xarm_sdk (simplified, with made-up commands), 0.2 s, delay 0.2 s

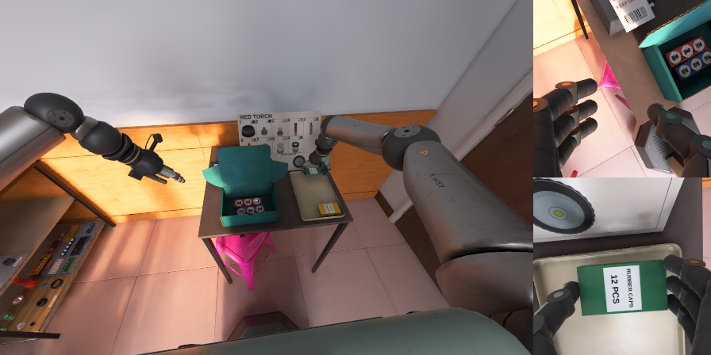R 750 -320 855, 24 -1 -97, -4 -100 0, 85, tips 0 -52 146, 23 49 147, 0 52 147, -23 52 147. L 596 265 1035, 29 -29 -91, -51 -85 10, 50, tips 0 35 145, 23 -33 147, 0 -33 147, -23 -33 147. Base. Camera 137 -8 1486, 68 -8 -73, -12 -99 0
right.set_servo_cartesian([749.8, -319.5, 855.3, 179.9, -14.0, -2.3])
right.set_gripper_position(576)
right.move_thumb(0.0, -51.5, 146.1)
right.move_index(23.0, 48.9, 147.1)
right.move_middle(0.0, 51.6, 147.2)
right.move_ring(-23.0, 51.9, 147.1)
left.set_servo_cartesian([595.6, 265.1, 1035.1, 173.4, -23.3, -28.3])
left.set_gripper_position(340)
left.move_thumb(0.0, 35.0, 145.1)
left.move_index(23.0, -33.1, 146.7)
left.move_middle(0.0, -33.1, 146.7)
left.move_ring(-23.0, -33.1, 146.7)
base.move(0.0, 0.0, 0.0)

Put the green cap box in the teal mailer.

right.set_servo_cartesian([666.4, -321.8, 904.0, 179.8, -14.1, -1.5])
right.set_gripper_position(470)
right.move_thumb(0.0, -42.0, 146.1)
right.move_index(23.0, 44.8, 147.2)
right.move_middle(0.0, 42.0, 147.2)
right.move_ring(-23.0, 47.5, 147.0)
left.set_servo_cartesian([594.1, 264.5, 1036.1, 173.5, -23.3, -28.3])
left.set_gripper_position(337)
left.move_thumb(0.0, 34.8, 145.2)
left.move_index(23.0, -32.9, 146.9)
left.move_middle(0.0, -32.9, 146.9)
left.move_ring(-23.0, -32.9, 146.9)
